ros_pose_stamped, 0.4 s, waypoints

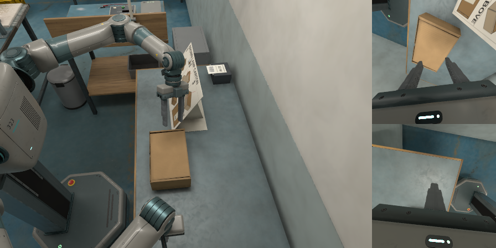R 569 -380 183, 0 0 -100, -100 0 0, 0. L 639 75 231, -8 -43 -90, 86 43 -28, 69. Base. Camera 614 -568 1050, 8 60 -80, 99 -12 1
right_pose: {position: {x: 0.5693, y: -0.3804, z: 0.1829}, orientation: {x: -0.707, y: 0.707, z: 0.002, w: 0.001}}
right_gripper: {position: 0.0000}
left_pose: {position: {x: 0.6391, y: 0.0751, z: 0.2307}, orientation: {x: 0.490, y: 0.842, z: -0.212, w: 0.076}}
left_gripper: {position: 0.0689}
base: {forward: 0.0000, left: 0.0000, turn_left: 0.000}

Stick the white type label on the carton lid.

right_pose: {position: {x: 0.5692, y: -0.3800, z: 0.1830}, orientation: {x: -0.707, y: 0.707, z: 0.002, w: 0.001}}
right_gripper: {position: 0.0002}
left_pose: {position: {x: 0.6672, y: 0.1478, z: 0.2997}, orientation: {x: 0.261, y: 0.876, z: -0.388, w: 0.118}}
left_gripper: {position: 0.0494}
base: {forward: -0.0001, left: 0.0000, turn_left: 0.000}
